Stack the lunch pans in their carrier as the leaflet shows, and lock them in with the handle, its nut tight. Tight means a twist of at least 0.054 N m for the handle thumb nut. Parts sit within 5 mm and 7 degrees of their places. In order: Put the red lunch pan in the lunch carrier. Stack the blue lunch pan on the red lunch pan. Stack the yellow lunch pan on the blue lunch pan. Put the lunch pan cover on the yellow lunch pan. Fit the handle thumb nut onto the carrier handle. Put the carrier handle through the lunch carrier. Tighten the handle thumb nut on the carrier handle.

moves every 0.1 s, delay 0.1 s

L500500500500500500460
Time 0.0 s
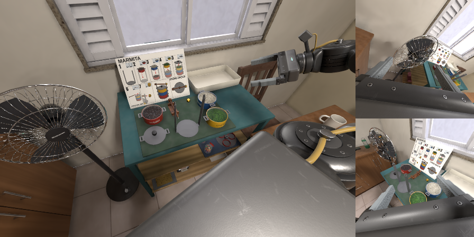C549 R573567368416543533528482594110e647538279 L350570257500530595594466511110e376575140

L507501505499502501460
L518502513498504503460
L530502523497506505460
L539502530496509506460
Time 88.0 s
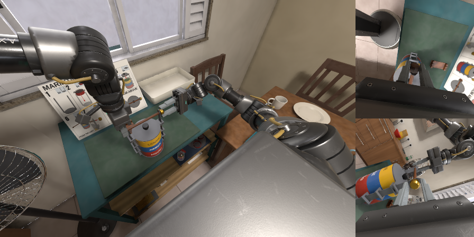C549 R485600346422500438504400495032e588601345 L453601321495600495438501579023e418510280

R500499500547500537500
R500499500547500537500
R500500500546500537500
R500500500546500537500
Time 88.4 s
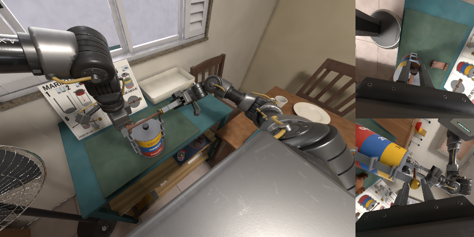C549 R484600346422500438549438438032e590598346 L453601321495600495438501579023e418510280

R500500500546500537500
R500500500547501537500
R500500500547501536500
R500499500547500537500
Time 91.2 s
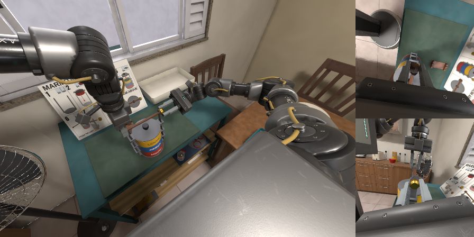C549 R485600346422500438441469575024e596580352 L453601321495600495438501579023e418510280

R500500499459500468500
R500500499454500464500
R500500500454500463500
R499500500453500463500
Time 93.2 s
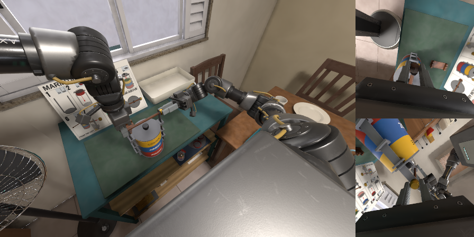C549 R485600346421500438549440437024e591597346 L453601321495600495438501579023e418510280

R499500499454500464500
R499500499453500463500
R499500499453500463500
R499500499453500463500
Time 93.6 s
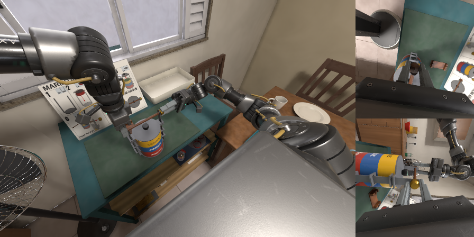C549 R484600346421500438506400493024e588602345 L453601321495600495438501579023e418510280

R499500499453500463500
R499500499453500463500
R499500499463500471500
R499500499481500485500
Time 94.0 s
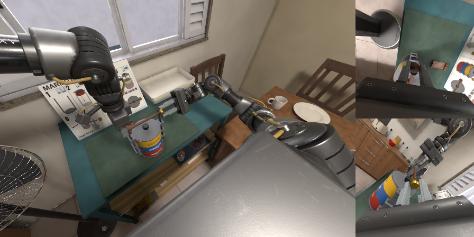C549 R484600346421500438461423550024e584605344 L453601321495600495438501579023e417510280

hold
hold
hold
R499500499500500500507
hold
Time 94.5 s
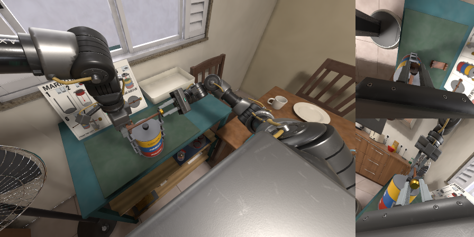C549 R484600346421500438458427554024e584606344 L453601321495600495438501579023e417510280

hold
R500499500
R500499500510500508500
R500499500526500520500
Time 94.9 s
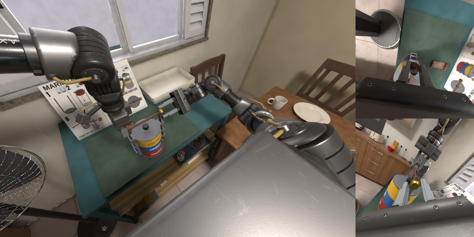C549 R484600346421500438460424551031e584606344 L453601321495600495438501579023e418510280

R500499500538500530500
R501500500542500534500
R501500500543500534500
R500500500543500534500
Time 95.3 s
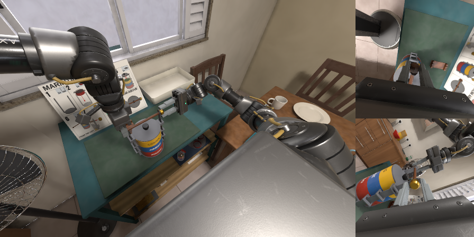C549 R484600346422500438501400500031e587603345 L453601321495600495438501579023e418510280

R500500500543500534500
R500500499543500534500
R500499500544500534500e509488504
R500500500543500534500
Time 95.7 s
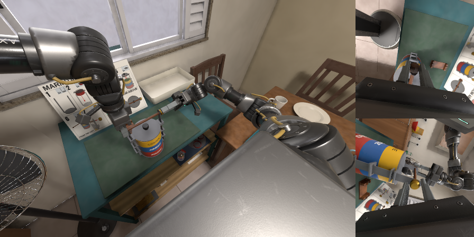C549 R484600346422500438544429445031e590598346 L453601321495600495438501579023e418510280

R500500500543500534500
R500500500543500534500
R500500500543501534500
R500500500542501534500
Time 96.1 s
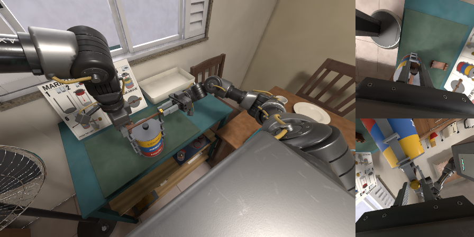C549 R484600346422500438562497422031e592594348 L453601321495600495438501579023e418510280

R500500499543500534500
R500500500543500534500
R500499500543500534500
R500500500543501534500
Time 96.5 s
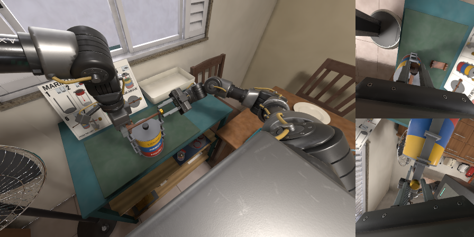C549 R484600346422500438546567442031e593591349 L453601321495600495438501579023e418510280

R501500500543501534500
R500500500543500534500
R500499499534500527500
R500500500518500514500
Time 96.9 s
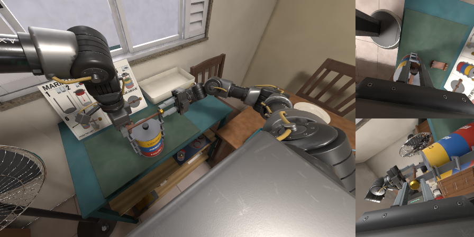C549 R484600346422500438507599491031e595588350 L453601321495600495438501579023e418510280

hold
R500500500
R500500499500500500497
hold
hold
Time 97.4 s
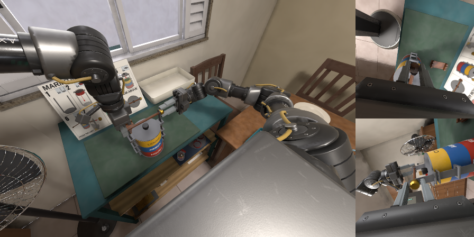C549 R484600346422500438503600496030e595587350 L453601321495600495438501579023e418510280

R500500500500500499497
R500500500500500499497
hold
R500500499500500500497
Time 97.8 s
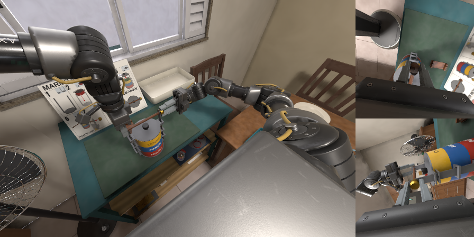C549 R484600346422500438504600496024e595587350 L453601321495600495438501579023e418510280

hold
R500500500500500500497
R500500500500500500497
R500500500500500500497
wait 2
R500500500483500487497
R500500500466500474500
R500500500457500466500
R500500500457500466500
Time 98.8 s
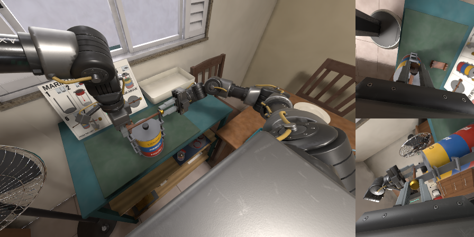C549 R484600346422500438526591467024e594589349 L453601321495600495438501579023e418510280

R500500500457500466500
R500500499457500466500
R500500500457500466500e498506497
R500500500457500466500
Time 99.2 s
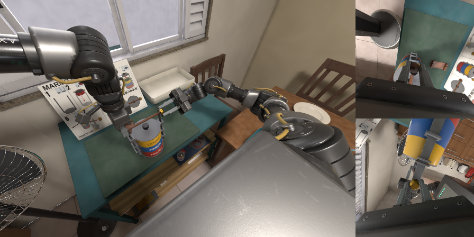C549 R484600346422500438558537427024e593593348 L453601321495600495438501579023e418510280

R500500500457500466500
R500500500458500466500
R500500500457500466500
R500500500457500466500
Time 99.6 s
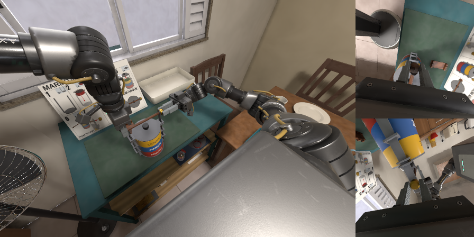C549 R484600346422500438557462428024e591596347 L453601321495600495438501579023e418510280

R500500500457500466500
R500500500457500466500
R500500500457500466500
R500500500457500466500
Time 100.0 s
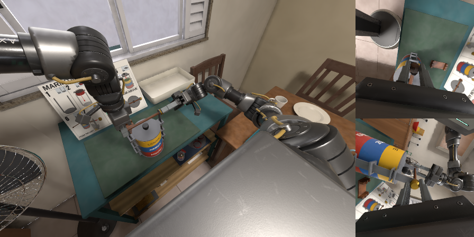C549 R484600346422500438525408469024e588601346 L453601321495600495438501579023e418510280

R500500500457500466500
R500500500457500466500
R500500500457500466500
R500500499460500468500
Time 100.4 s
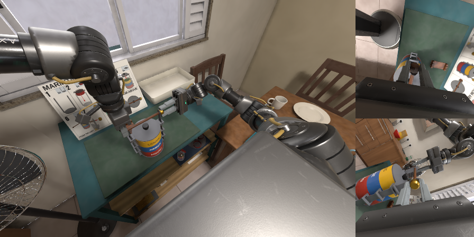C549 R484600346422500438479406527025e585604344 L453601321495600495438501579023e417510280

R500500499474500479500
R500500499489500491500
R500500500497500498500
hold
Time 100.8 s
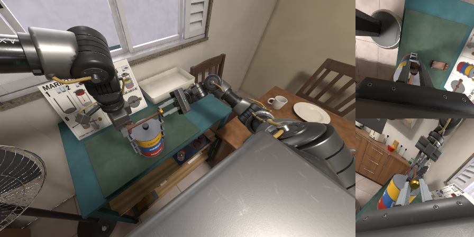C549 R484600346421500438458426553024e584606344 L453601321495600495438501579023e418510280

hold
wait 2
R500500500500500500516 L500500500500500500517
hold
hold
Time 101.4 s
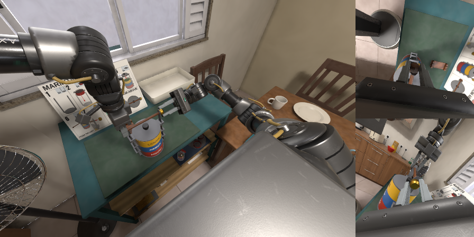C549 R484600346421500438458427554034e584606344 L453601321495600495438501579024e418510281

hold
hold
hold
R505499504 L495495495
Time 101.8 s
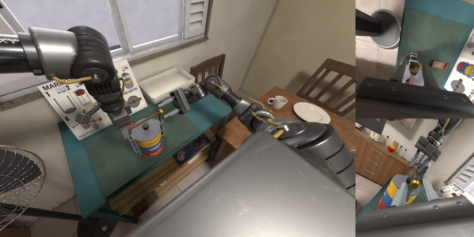C549 R484600346421500438458427554040e584606344 L453601321495600495438501579040e418510280

R516499512 L486488489e486487488
R526500520e517478508 L477481482e477481481
R533500525e523467512 L471476477
R533500526e520465512 L472476477
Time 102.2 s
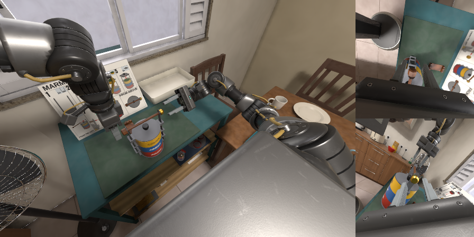C549 R493600353421499438458427554040e590598346 L445595315495600495438501579040e409504274

R528499522e513471512 L476479480
R519500515e507479508 L484486487
L492494494
R502500502 L498498499
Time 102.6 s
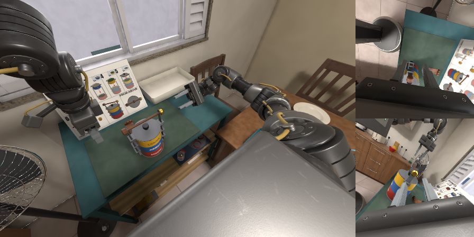C549 R502600360421500438458427554040e594589350 L438589309495600495438501579040e403500267

R500500500
hold
hold
hold
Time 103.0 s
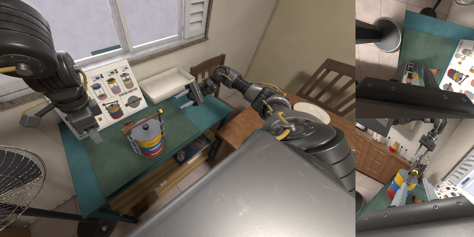C549 R502600360421500438458427554040e594589350 L438589309495600495438501579040e403499267

hold
hold
hold
hold
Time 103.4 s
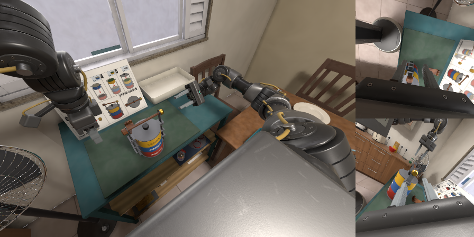C549 R502600360421500438458427554040e594589349 L438589309495600495438501579040e403499267

hold
hold
hold
hold
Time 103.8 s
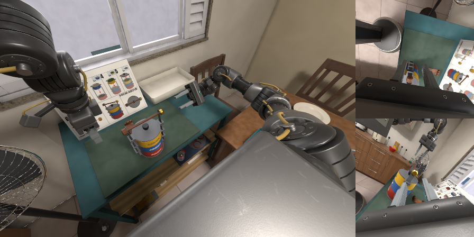C549 R502600360421500438458427554040e594589350 L438589309495600495438501579040e403499267

done
